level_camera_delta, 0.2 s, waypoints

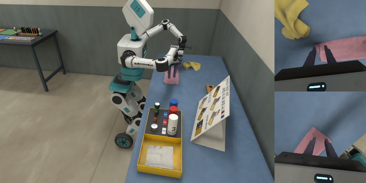R 290 823 1417, 0 100 0, -94 0 -34, 40. L 386 829 1645, -5 100 1, -18 0 -98, 37. Base. Camera 888, -1 57 82, 100 1 0

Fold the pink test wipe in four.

R508504498500517500500 L501501500500500499500 B500500500
